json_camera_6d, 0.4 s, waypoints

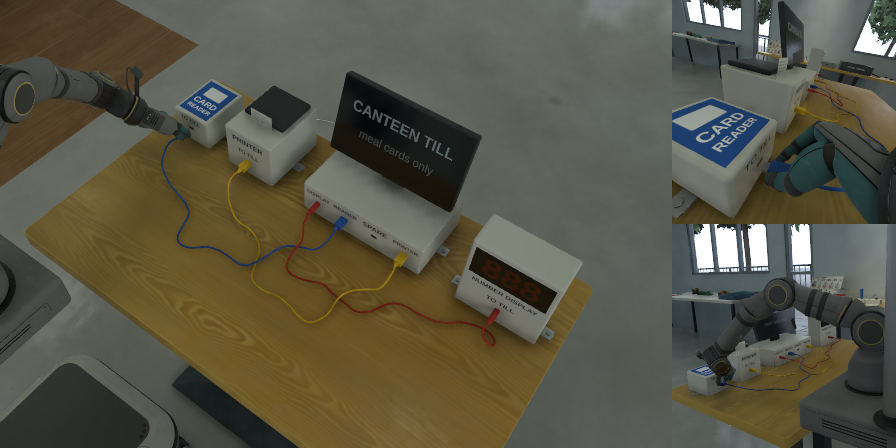R -352 -212 1542, 30 15 94, 81 49 -33, 7, tips 14 24 105, 13 50 106, 6 38 52. Base. Camera 1913, 4 -60 -80
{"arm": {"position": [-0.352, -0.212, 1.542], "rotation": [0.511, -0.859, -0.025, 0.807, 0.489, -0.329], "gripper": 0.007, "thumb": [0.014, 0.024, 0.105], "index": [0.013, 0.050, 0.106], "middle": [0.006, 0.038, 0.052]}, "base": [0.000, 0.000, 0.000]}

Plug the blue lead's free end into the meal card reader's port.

{"arm": {"position": [-0.382, -0.181, 1.517], "rotation": [0.511, -0.859, -0.025, 0.808, 0.489, -0.329], "gripper": 0.000, "thumb": [0.014, 0.033, 0.103], "index": [0.014, 0.042, 0.103], "middle": [0.006, 0.038, 0.053]}, "base": [0.000, 0.000, 0.000]}
